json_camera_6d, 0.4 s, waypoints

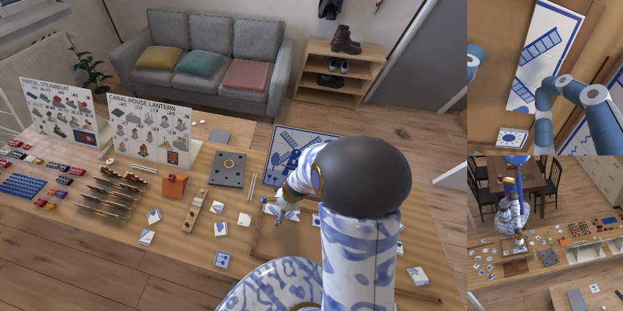R 198 205 757, 5 49 87, 43 -80 43, 40, tips 0 -71 147, 5 2 145, -7 2 147. Base. Head 45 54. Camera 789, 0 -59 -81
{"arm": {"position": [0.198, 0.205, 0.757], "rotation": [-0.903, -0.349, 0.250, 0.427, -0.796, 0.428], "gripper": 0.040, "thumb": [0.000, -0.071, 0.147], "index": [0.005, 0.002, 0.145], "middle": [-0.007, 0.002, 0.147]}, "base": [0.000, 0.000, 0.000], "head": [0.785, 0.936]}

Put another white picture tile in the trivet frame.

{"arm": {"position": [0.080, 0.225, 0.738], "rotation": [-0.517, -0.693, 0.503, 0.855, -0.448, 0.262], "gripper": 0.025, "thumb": [0.000, -0.071, 0.147], "index": [0.002, 0.000, 0.143], "middle": [-0.004, 0.002, 0.145]}, "base": [0.000, 0.000, 0.000], "head": [0.785, 0.936]}
